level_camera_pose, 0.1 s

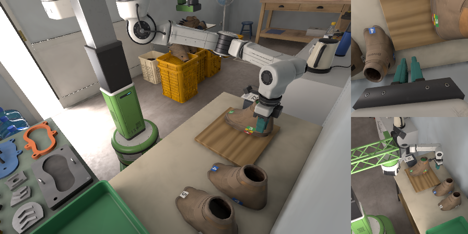R 289 499 507, 1 100 1, 70 -2 71, 14. Base. Camera 701, -6 63 77, 100 9 0
R572625377501600501570498571014 B500500500

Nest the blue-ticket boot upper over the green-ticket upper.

R567628365500600500570500571014
